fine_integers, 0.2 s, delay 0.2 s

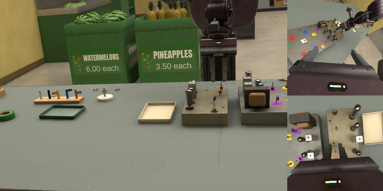R 601 -113 98, 38 -8 -92, -20 -98 0, 22. L 516 207 266, 19 -79 -58, -77 -49 41, 110. Camera 1713 -299 422, -95 -5 -31, -2 100 -9
60056,-11319,9810,30227,-3115,6039,2225,51638,20713,26589,21063,-8986,7027,11000

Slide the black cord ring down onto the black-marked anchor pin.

56335,-10440,9293,30070,-3346,6573,4000,51644,20740,26576,21072,-8988,7037,11000
